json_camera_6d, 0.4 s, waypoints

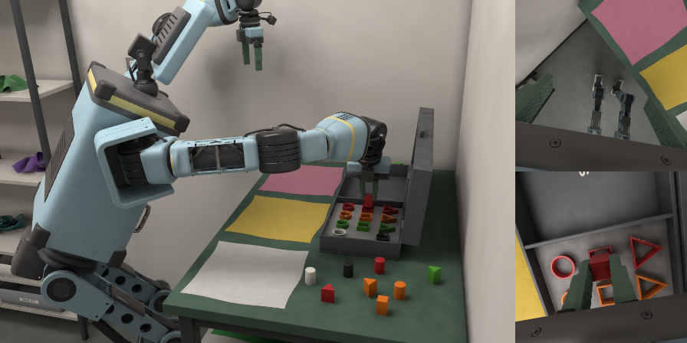R 314 67 1496, 11 82 56, 95 6 -29, 21. L -17 -358 1757, 5 92 38, 34 34 -88, 110. Base. Camera 718, -5 -93 -37
{"right": {"position": [0.314, 0.067, 1.496], "rotation": [0.275, -0.565, 0.778, 0.955, 0.064, -0.291], "gripper": 0.021}, "left": {"position": [-0.017, -0.358, 1.757], "rotation": [0.940, -0.174, 0.295, 0.338, 0.340, -0.878], "gripper": 0.110}, "base": [0.000, 0.000, 0.000]}

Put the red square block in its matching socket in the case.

{"right": {"position": [0.314, 0.069, 1.497], "rotation": [0.275, -0.565, 0.778, 0.955, 0.064, -0.291], "gripper": 0.015}, "left": {"position": [-0.017, -0.357, 1.757], "rotation": [0.939, -0.175, 0.295, 0.339, 0.341, -0.877], "gripper": 0.110}, "base": [0.000, 0.000, 0.000]}
